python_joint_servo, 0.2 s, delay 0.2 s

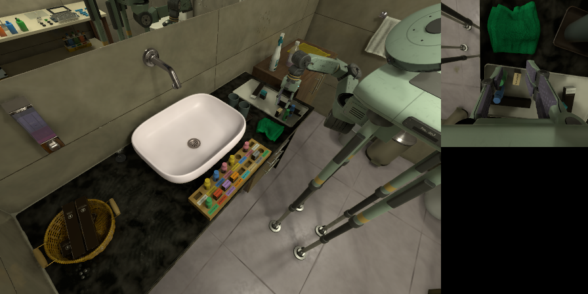R joints 67 94 -64 134 -62 98 -37, 523 38 145, -6 15 -99, 94 34 0, 45. Torso joints 618. Base. Camera 38 905 864, 46 -42 -78, -60 -80 7
arm.servo_j([1.161, 1.649, -1.113, 2.339, -1.081, 1.707, -0.647])
arm.gripper.move(0.045)
torso.move(0.618)
base.move(0.000, 0.000, 0.000)

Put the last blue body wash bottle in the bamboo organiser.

arm.servo_j([1.482, 1.653, -1.147, 2.321, -1.037, 1.712, -1.013])
torso.move(0.617)
